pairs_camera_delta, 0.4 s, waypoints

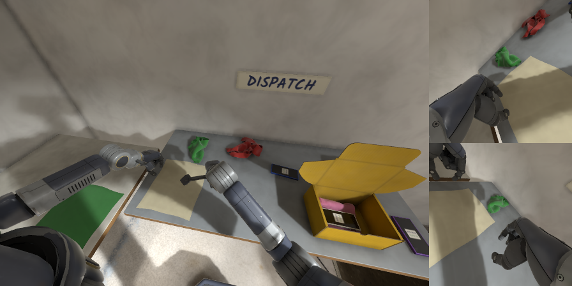R -14 155 646, -1 69 72, -15 -72 68, 19, tips 15 23 124, 15 70 125, 7 44 74, -10 41 66, -22 39 59. L -260 121 707, 1 72 70, -35 65 -67, 19, tips 15 -23 124, 16 -70 125, 6 -44 74, -10 -40 66, -22 -39 59. Base. Head 10 42. Camera 685, 0 -74 -67

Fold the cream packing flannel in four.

R: position x=-56 y=+23 z=+59 rotation rx=-3.3 ry=-0.9 rz=-1.6 grip=-1 thumb thumb_x=+0 thumb_y=+0 thumb_z=+0 index index_x=+0 index_y=+0 index_z=+0 middle middle_x=-1 middle_y=-1 middle_z=+0 ring ring_x=+0 ring_y=+0 ring_z=+0 little little_x=+1 little_y=+0 little_z=+0 | L: position x=-26 y=+26 z=+41 rotation rx=-2.0 ry=-0.5 rz=+0.5 grip=-1 thumb thumb_x=+0 thumb_y=+0 thumb_z=+0 index index_x=+0 index_y=+0 index_z=+0 middle middle_x=+0 middle_y=+1 middle_z=+0 ring ring_x=+0 ring_y=+0 ring_z=-1 little little_x=+0 little_y=+0 little_z=+0
